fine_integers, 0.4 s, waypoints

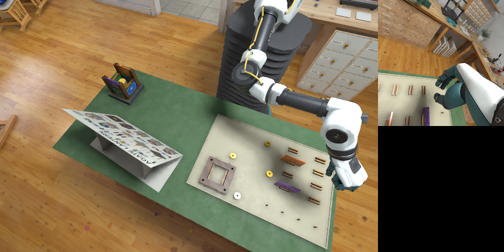R 492 -592 199, 3 -2 -100, 96 -27 4, 15, tips 15 32 124, 24 62 125, 6 62 125, -10 40 66, -21 39 60. Base. Camera 219 -969 823, -31 35 -88, 80 60 -4
49183,-59174,19942,24791,18727,259,1458,1467,3210,12413,2405,6150,12535,643,6186,12492,-979,3982,6637,-2113,3874,5999,0,0,0

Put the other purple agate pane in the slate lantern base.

45992,-61722,17426,28945,11612,55,1486,1477,3194,12411,2404,6165,12535,641,6208,12491,-984,3977,6625,-2088,3868,6005,-3,-2,4
